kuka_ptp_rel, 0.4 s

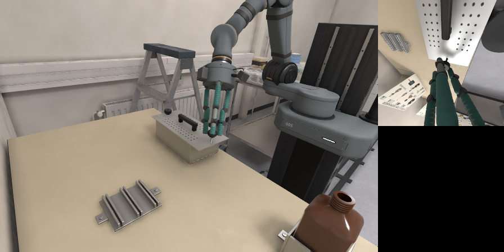R joints 90 -76 14 123 37 40 -14, 449 -132 122, 38 33 -86, -65 -57 -50, 36. Torso joints 656. Base. Camera 876 233 409, -60 -66 -45, -76 64 7

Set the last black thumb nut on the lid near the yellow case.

PTP_REL {A1 -0.37, A2 -0.09, A3 0.17, A4 0.12, A5 -0.09, A6 -0.84, A7 0.60}
GRIP(32.0)
